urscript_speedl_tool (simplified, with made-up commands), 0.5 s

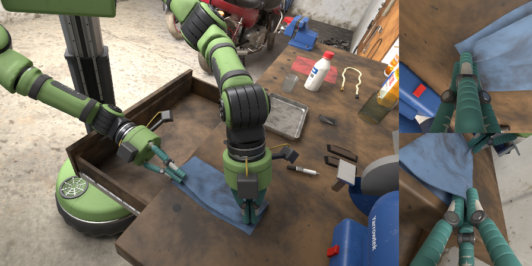R 13 417 305, 82 14 -55, 7 -99 -15, 4. L 156 409 215, 26 91 -31, -71 40 58, 4. Camera 1315, 9 68 73, 99 -13 0

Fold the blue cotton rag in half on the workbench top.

right: speedl(in_tool([-0.001, 0.003, -0.011, -0.01, 0.00, -0.01]), a=5)
right: rq_move(220)
left: speedl(in_tool([-0.001, 0.000, 0.002, 0.00, 0.00, 0.00]), a=5)
left: rq_move(251)
